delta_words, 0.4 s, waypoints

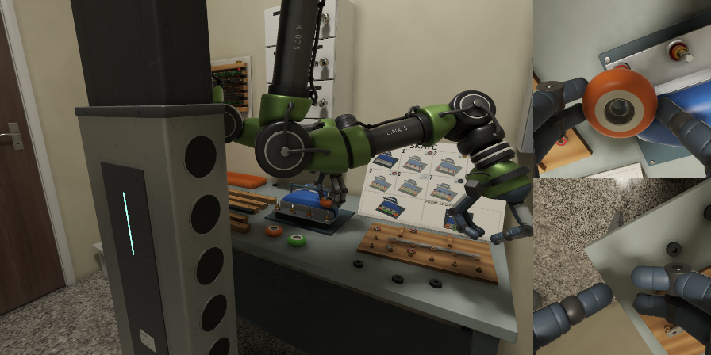R 402 265 490, -1 100 0, -53 -1 85, 14, tips 0 -16 130, 12 15 131, -12 15 131. L 192 317 878, 0 100 -1, -47 1 88, 50, tips 0 33 144, 12 -34 147, -12 -35 146. Base. Camera 426, -1 26 97, 100 3 0

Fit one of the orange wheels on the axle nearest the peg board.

R right 0 tipaway 0 close 1t500500500i500499500m500500500 L left 7 down 27 near 4 tipaway 0 close 15t500469489i500527492m500527493 B500500500
